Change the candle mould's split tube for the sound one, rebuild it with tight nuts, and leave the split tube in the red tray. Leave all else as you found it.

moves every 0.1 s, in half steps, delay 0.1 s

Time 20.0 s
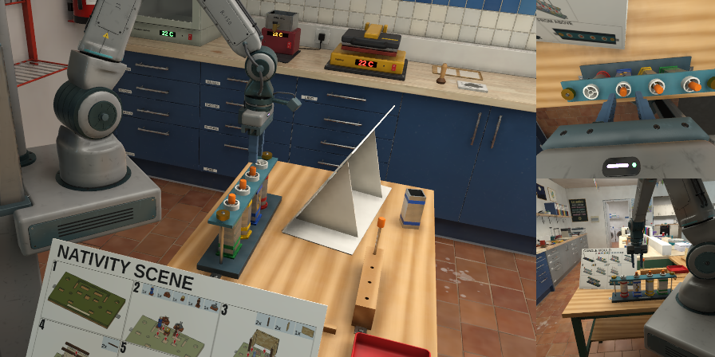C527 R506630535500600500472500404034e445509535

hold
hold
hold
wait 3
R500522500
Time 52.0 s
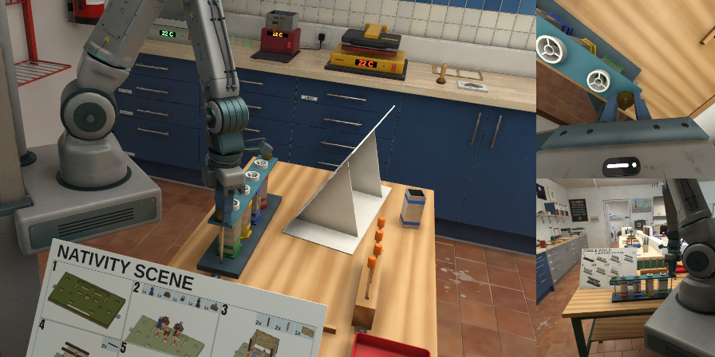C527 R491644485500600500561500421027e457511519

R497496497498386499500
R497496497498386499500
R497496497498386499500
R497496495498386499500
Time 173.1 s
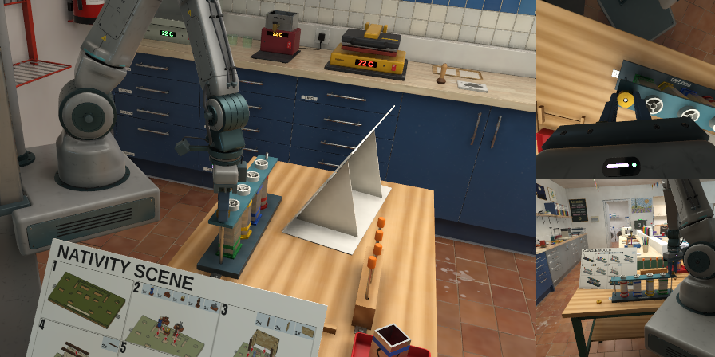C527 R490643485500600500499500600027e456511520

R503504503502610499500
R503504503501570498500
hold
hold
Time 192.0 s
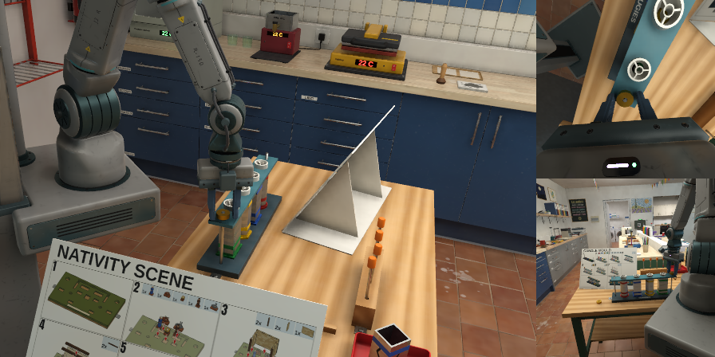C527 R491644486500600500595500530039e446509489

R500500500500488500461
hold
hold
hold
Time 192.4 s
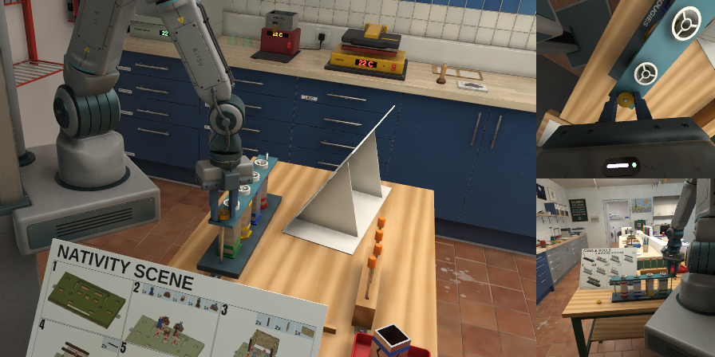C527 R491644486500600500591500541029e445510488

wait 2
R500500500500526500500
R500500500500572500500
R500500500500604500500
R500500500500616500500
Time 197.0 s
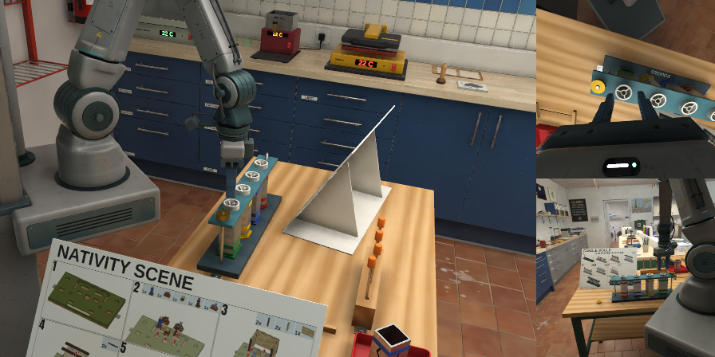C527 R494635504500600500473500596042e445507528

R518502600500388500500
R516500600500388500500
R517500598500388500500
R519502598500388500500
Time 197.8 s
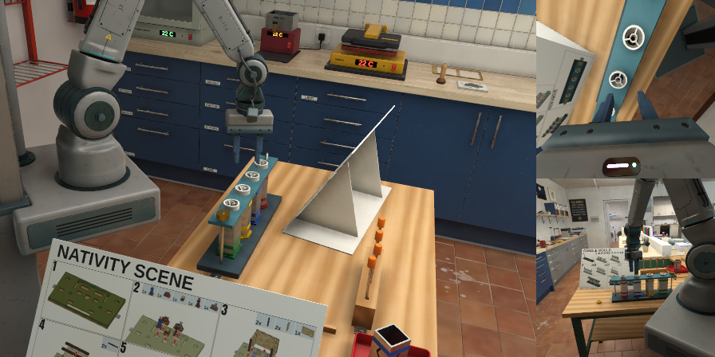C527 R502636544500600499404500473042e446509535

R519502598501388498500
R519502598500388500500
R519500596500388500500
R517502596500390500500
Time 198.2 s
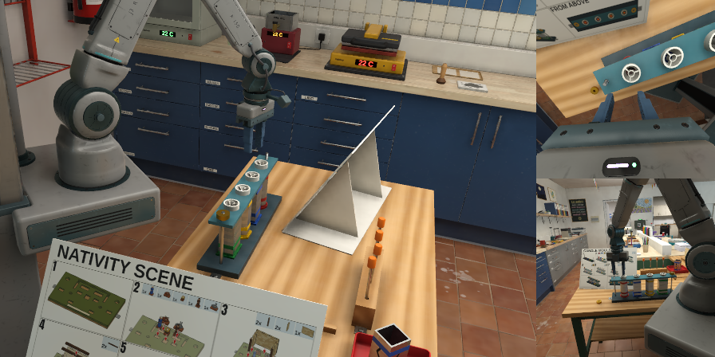C527 R506636565500600499456499410042e451513540

R516504594500392500500e539526515
R514512578502408501500e539528515
R511524557502434501500e535528518
R508550539500454500500
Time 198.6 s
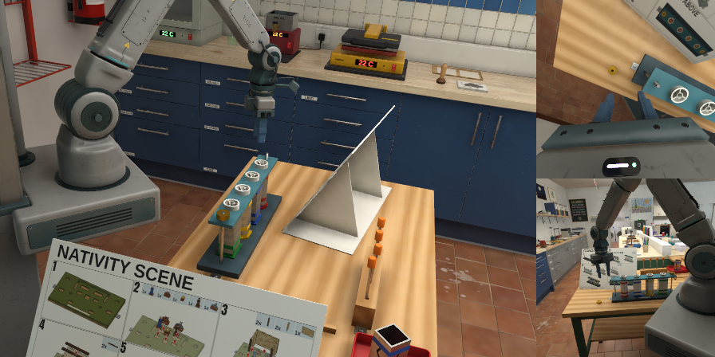C527 R510638585500600500536500407042e461520546

R508580533501462498500
R507600529501468498500
R504604522500474500500
R502588515500484500500
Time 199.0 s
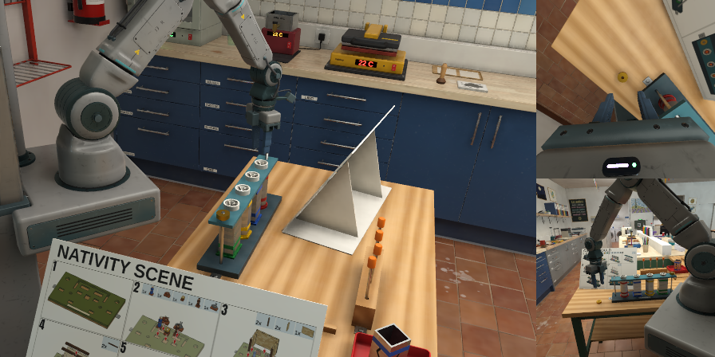C527 R511655592500600499560499420042e471531554

R502564507502492499500
R502538501
hold
R500502500
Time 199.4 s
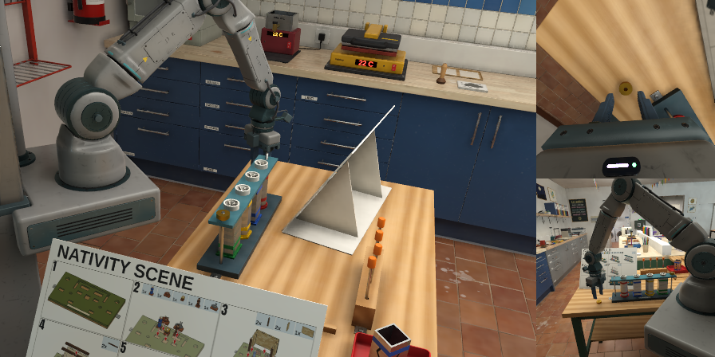C527 R512667593500600500565500424042e475537557

hold
hold
hold
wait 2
R500520500500504500500
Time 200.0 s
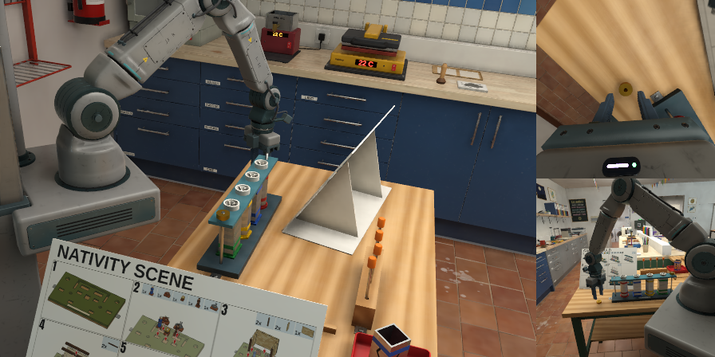C527 R511667594500600500564500423042e475537557

R502540501500508500500
R502548501500508500500
R502542501
R500524500500500500500
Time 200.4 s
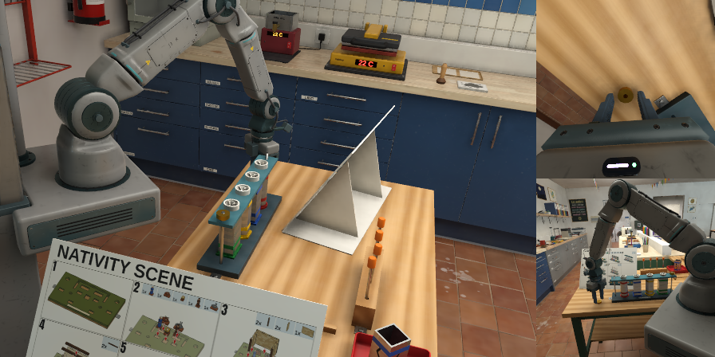C527 R512676594500600500561500421042e478543560

hold
hold
R500500500500500500460
R500500500500500500460
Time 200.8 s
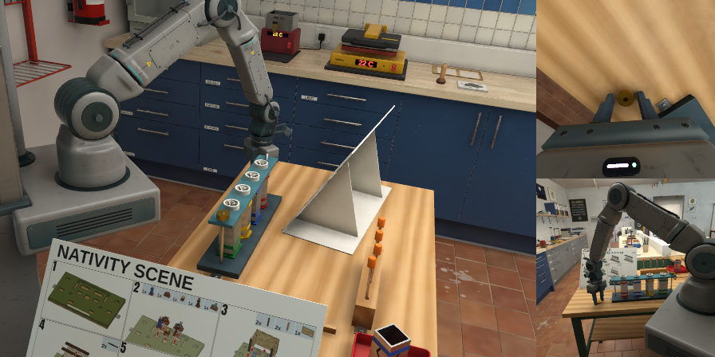C527 R512677594500600500561500421042e478544561

R500500500500500500464
hold
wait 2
R501476498500492500500
R500450494500478500500
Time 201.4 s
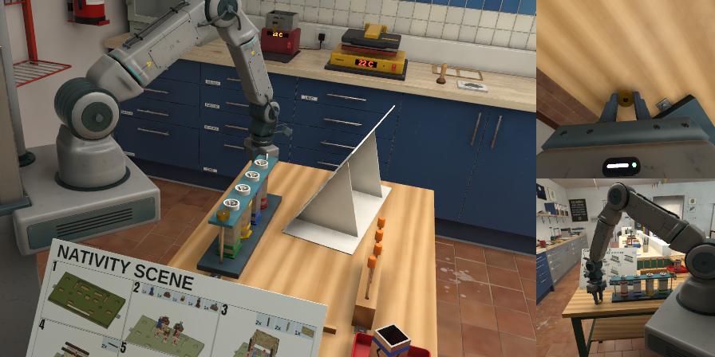C527 R512677594500600500562500421027e478543560

R502424484500452500500
R502410476500428500500
R504402472498412499500
R504402470498404499500
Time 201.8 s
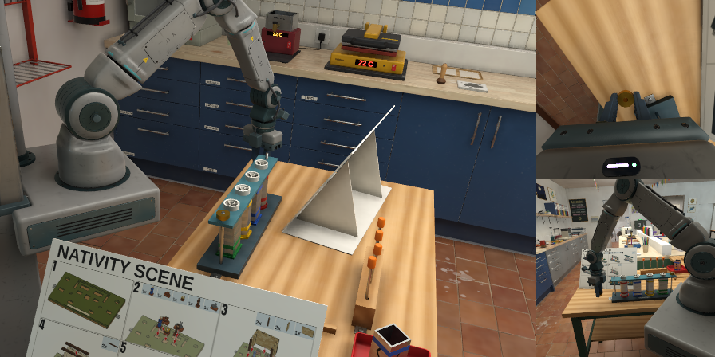C527 R512660590501600500588500452027e475531547

R504410470498398501500
R505422468499398502500
R504442470500398500500
R504458472500398500500
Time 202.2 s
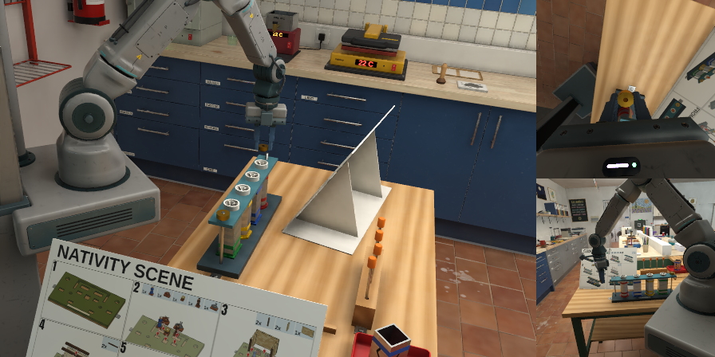C527 R513644585500600500599500515027e473524535

R503470474498396499500
R505474474498396499500
R503478474500398500500
R503482474499398502500
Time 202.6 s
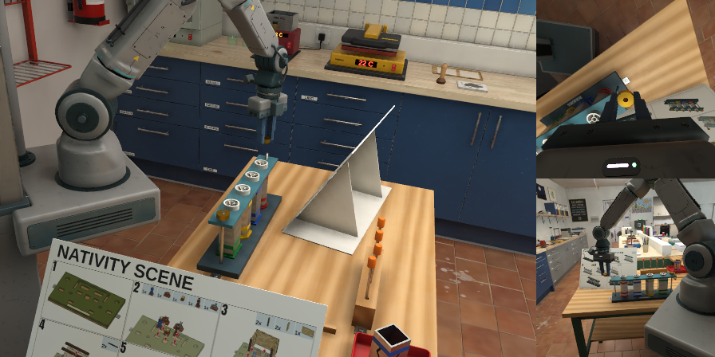C527 R514636578501600500554500584027e473522522

R503486474499396502500
R505486474500398500500e516510448
R503486474500402500500
R503488474500412500500
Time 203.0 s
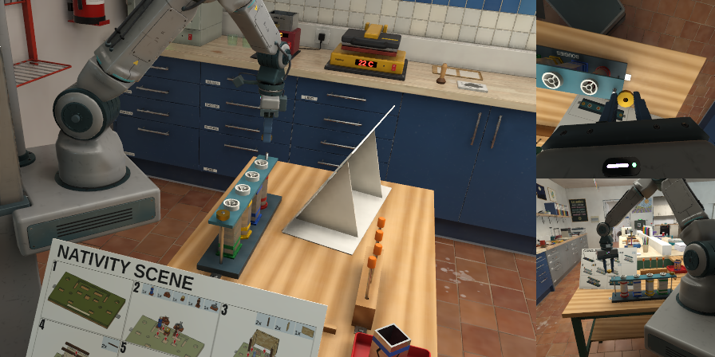C527 R514632573500600500482500598027e476523511

R502490476500444500500
R502490478
hold
R501498496500500500500
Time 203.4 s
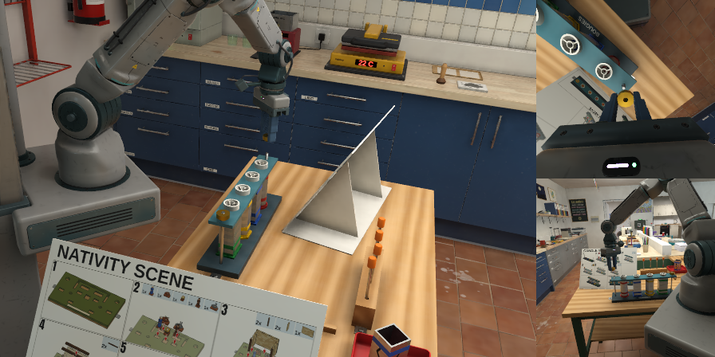C527 R515630568500600500450500587027e475523506

hold
hold
hold
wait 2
R499516498
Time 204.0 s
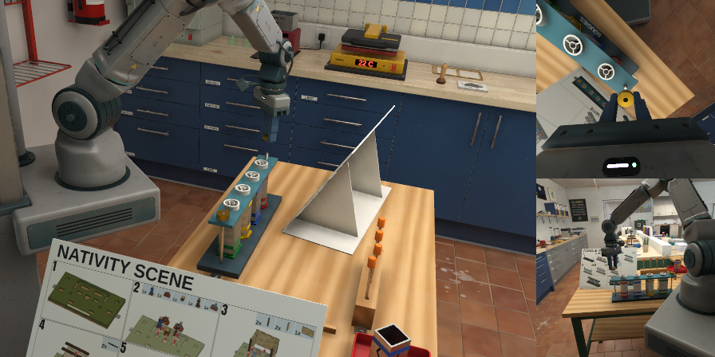C527 R515630568500600500450500587027e475523506

R499534498
R500542500
R502538501
R500530500
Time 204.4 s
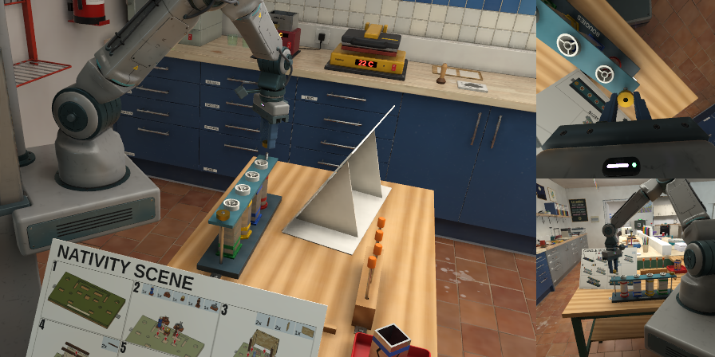C527 R515636568500600500450500587027e478525507

R500524500
R500520500
R500516500
R500510500
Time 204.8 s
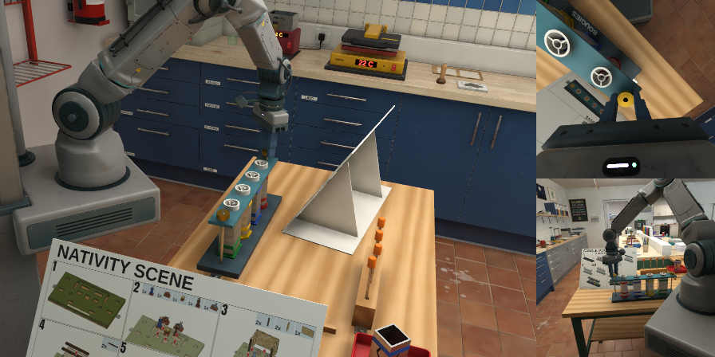C527 R515642568500600500450500587027e481528508

hold
hold
R501504498500548500500
R501504498500598500500
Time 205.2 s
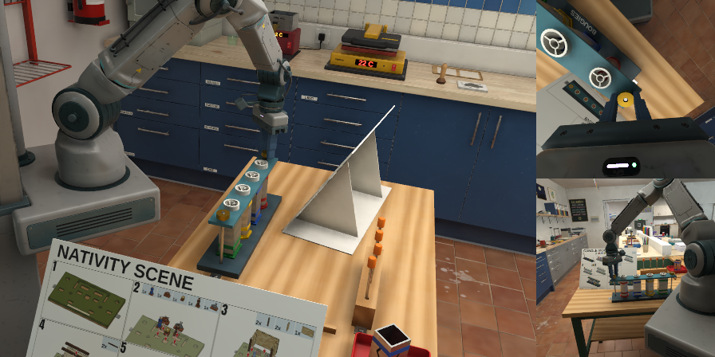C527 R515642568500600500453500588027e481528508

R500504500500620500500
R500504500500620500500
R500504500500620500500
R500504500500620500500
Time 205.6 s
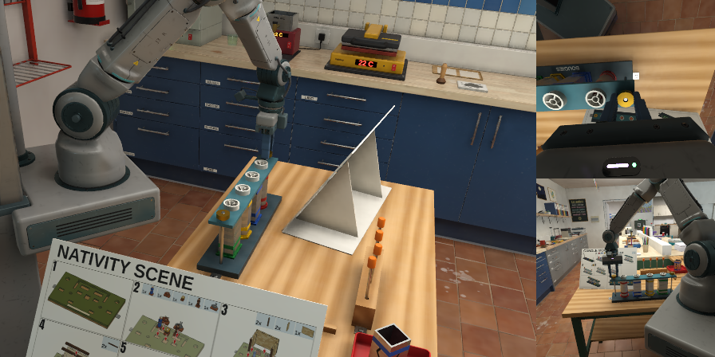C527 R515643568500600500545500589027e475523518

R500504500500622500500
R500504500500622500500
R500504500500622500500
R500504500500620500500
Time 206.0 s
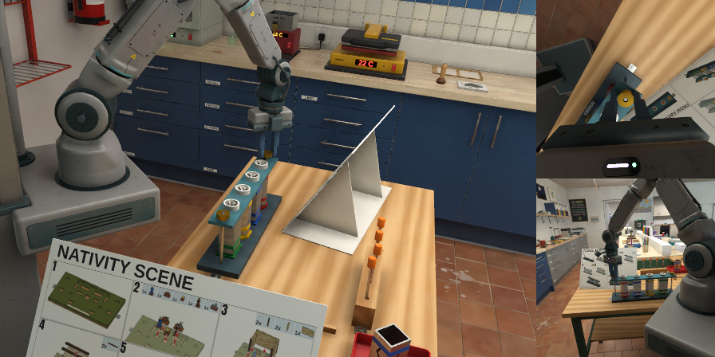C527 R515643568500600500595500532027e472521524

R500504500501620498500
R500504500501622498500
R498504499502622501500
R498504499502620501500
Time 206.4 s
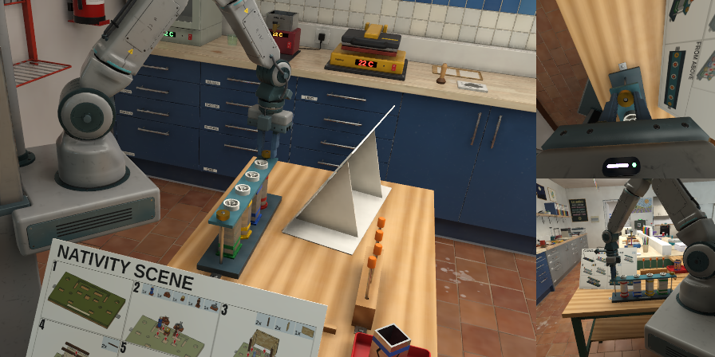C527 R515643568500600500585500448027e468519531

R498504499500620500500
R498504499500622500500
R498504501502622501500
R498504501502620501500
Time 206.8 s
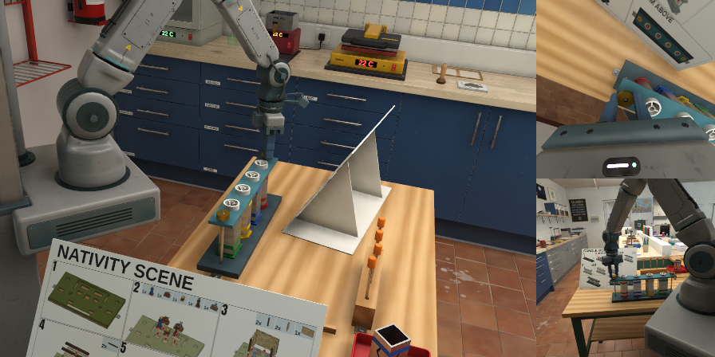C527 R515643567500600500514499401027e463519538

R498504501502620501500
R498504501502622501500
R498504501502622501500
R498504501502620501500e486504527
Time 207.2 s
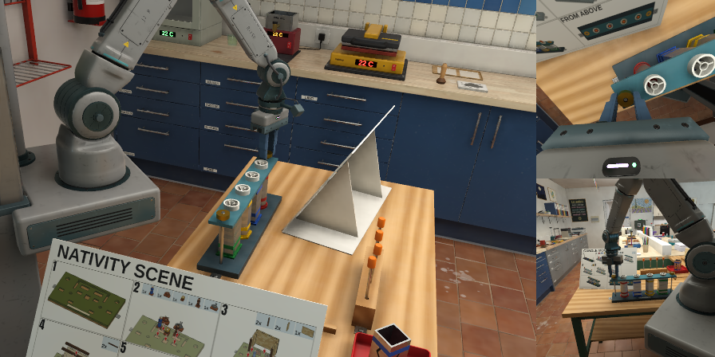C527 R515643567500600499433500426027e460519546

R499504502502620501500
R499504504502622501500
R499504504502622501500
R499504504502620501500
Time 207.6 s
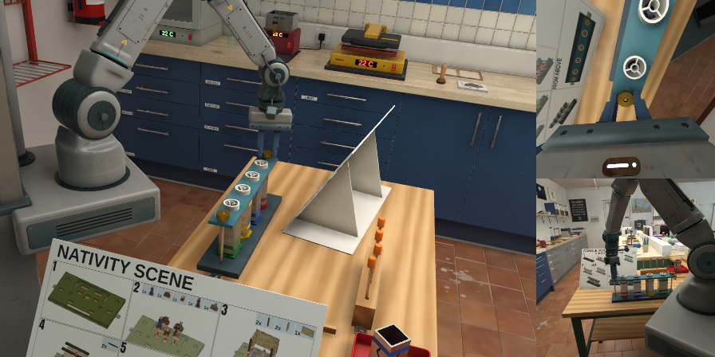C527 R515643567500600499400500504027e456520552

R499504504502620501500
R499504504500620500500
R499504504502622501500
R499504504502614501500
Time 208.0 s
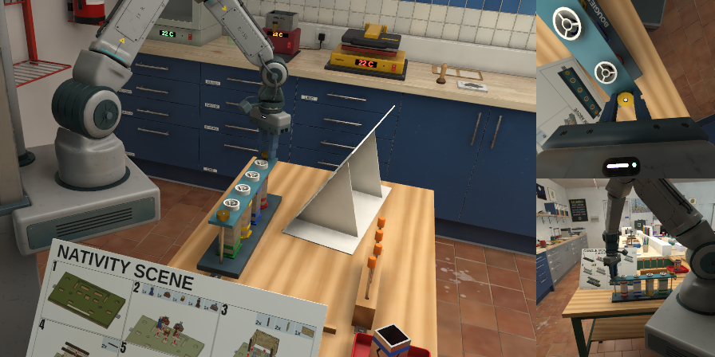C527 R515643567500600499439500579027e452523560

R499504504500572500500
R499504504500528500500
hold
hold
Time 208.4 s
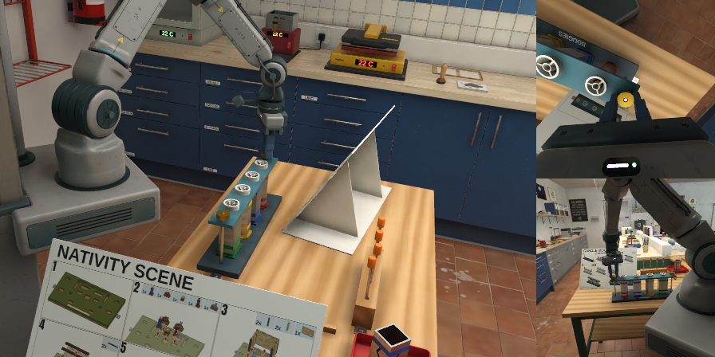C527 R515643567500600499478501598027e449525566

R499504504502500501512
hold
hold
hold
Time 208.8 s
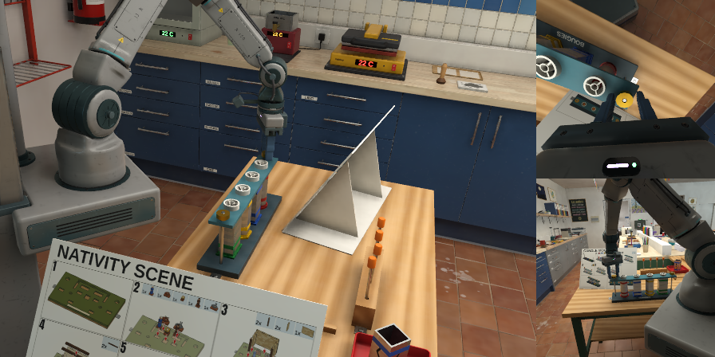C527 R515643568500600500478500598039e450525566

hold
hold
R500500500500492500500
R500500500500452500500
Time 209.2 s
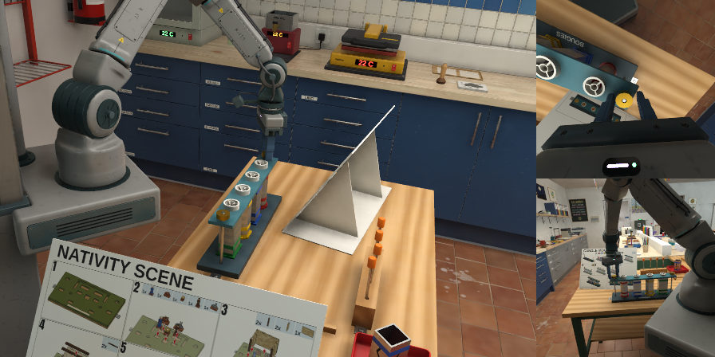C527 R515643568500600500478500597039e450525566

R501500498498410499500
R501498498499390498500
R500498500500386500500
R500500500500384500500
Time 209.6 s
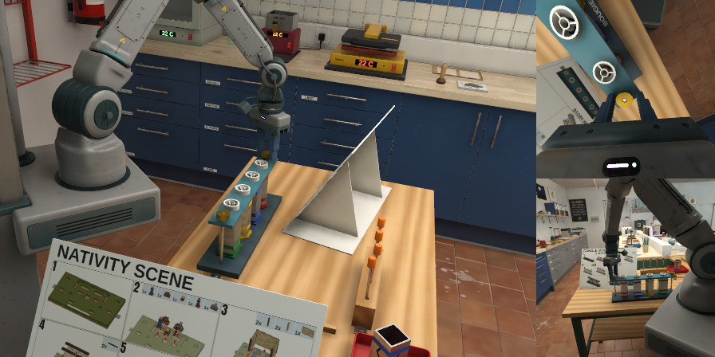C527 R515643568500600499417500556039e453522559

R502500501500384500500
R500500500500384500500
R500498500500384500500
R501498498500384500500
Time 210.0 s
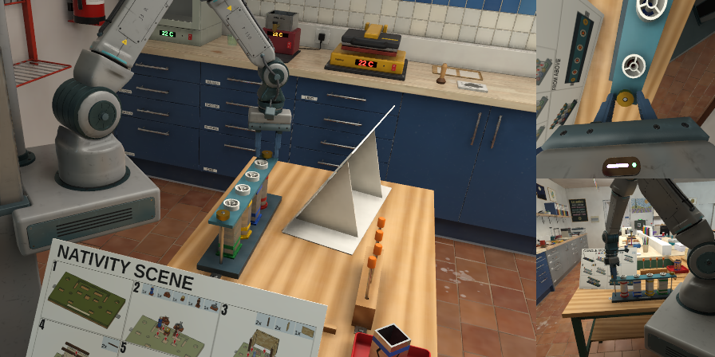C527 R515643568500600500403500474039e457520551

R501500498500386500500
R500500500500386500500
R500500500500384500500
R500500500500384500500
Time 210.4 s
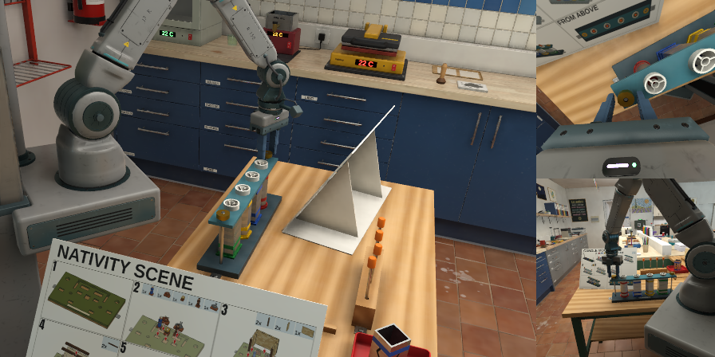C527 R515643568500600500456500410039e461519544

R501500498500386500500
R500500500500386500500
R498500499498384499500
R498500499498384499500
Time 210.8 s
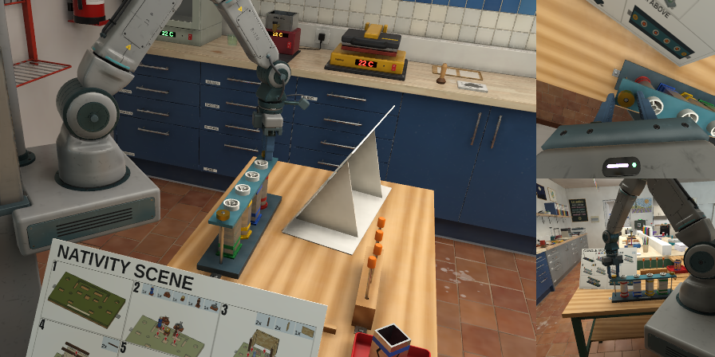C527 R515643568500600500528500404039e463519539

R500500500500386500500
R501500498500386500500
R501500498500384500500
R500500500500384500500
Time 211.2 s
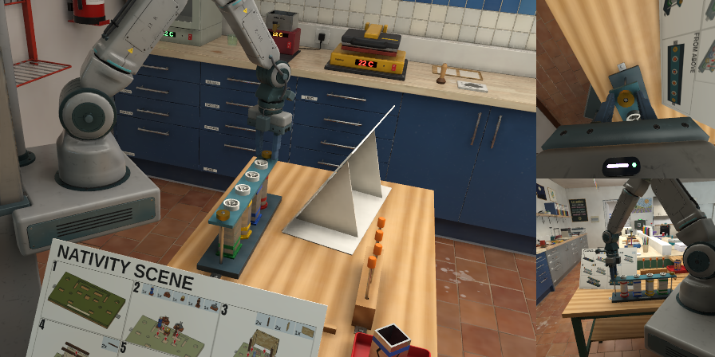C527 R515643568500600500591500458039e467519533

R500498500500386500500
R500500500498386499500
R500500500498384499500
R500500500500384500500
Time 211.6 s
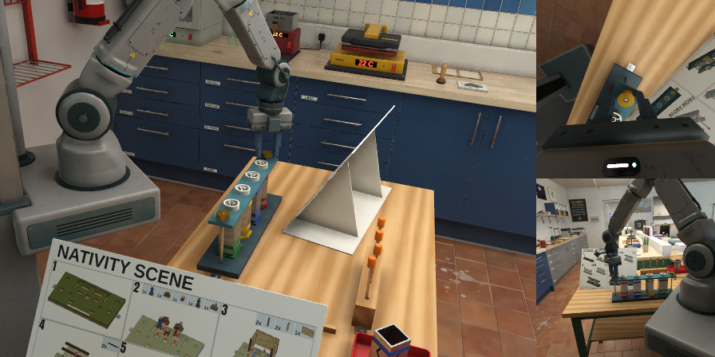C527 R515643568500600499592500540039e471520526

R501500498500386500500
R499500498500386500500
R500500500500384500500
R500500500500384500500
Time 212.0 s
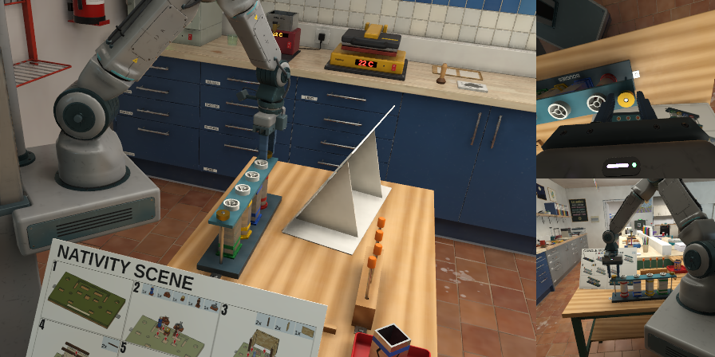C527 R515643568500600500520500598039e476524517

R500500500500384500500
R500500500500386500500e528526458
R500500500500394500500
R501500498500432500500
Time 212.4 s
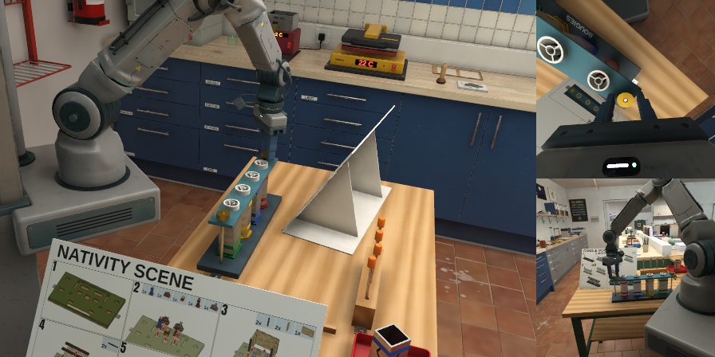C527 R515643568500600500449500586039e480527510

R500500500500474500461
hold
hold
hold
hold
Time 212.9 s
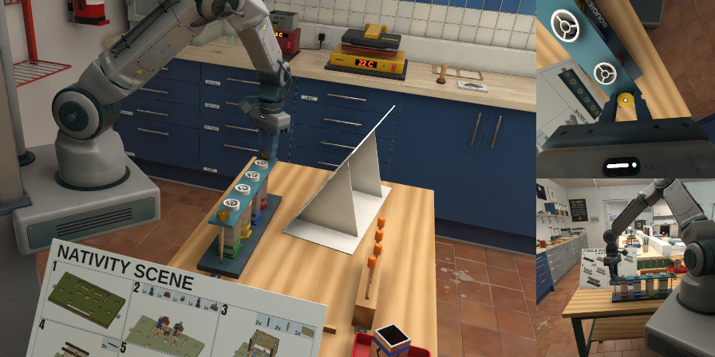C527 R515643568500600500432500574029e482529507

hold
R500500500500508500500
R500500500500548500500
R500500500500590500500
R500500500500610500500
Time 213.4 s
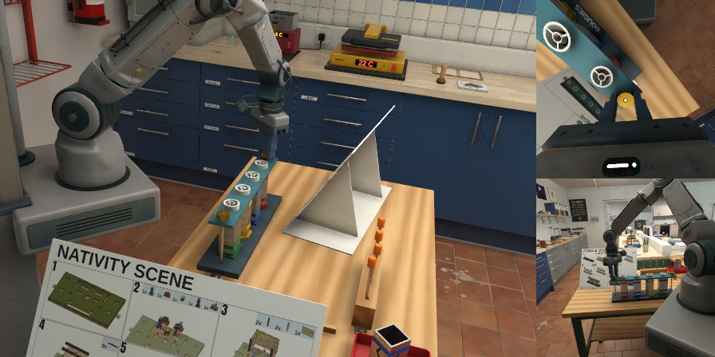C527 R515643568500600500451500587029e481528508

R500500500500614500500
R500500500500616500500
R501500498500616500500
R501500498500616500500
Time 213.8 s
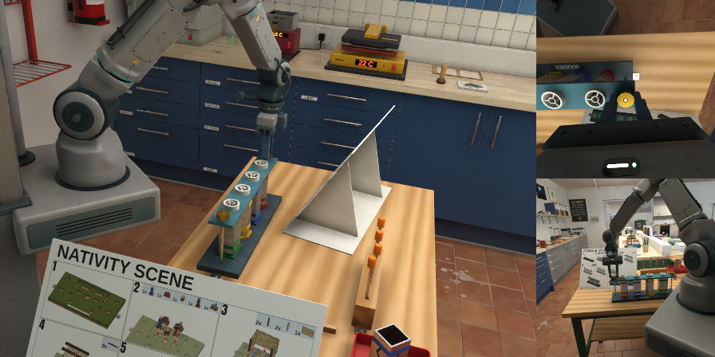C527 R515643568500600500533500595029e476524517

R501500498500616500500
R501500498500616500500
R501500498500616500500
R501500498500616500500
